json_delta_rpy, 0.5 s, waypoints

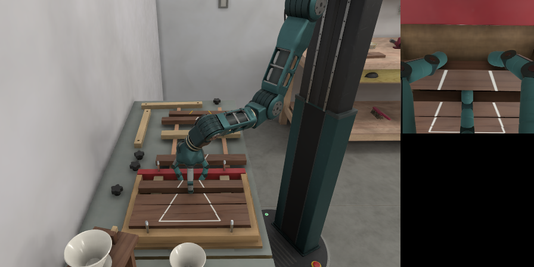R 517 27 53, 3 4 -100, -54 84 2, 64, tips 0 -40 153, 35 20 152, -35 20 152. Base. Camera 867 758 739, -40 -76 -52, -88 47 -1

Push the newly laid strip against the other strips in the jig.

{"arm": {"position": {"x": -0.1, "y": 1.8, "z": 6.2}, "rotation": {"roll": 12.1, "pitch": -5.9, "yaw": -1.1}, "thumb": {"thumb_x": 0.0, "thumb_y": -0.3, "thumb_z": -0.3}, "index": {"index_x": -0.4, "index_y": -0.4, "index_z": -0.1}, "middle": {"middle_x": 0.5, "middle_y": -0.1, "middle_z": -0.1}}, "base": {"forward": -0.2, "left": 0.0, "turn_left": 0.0}}
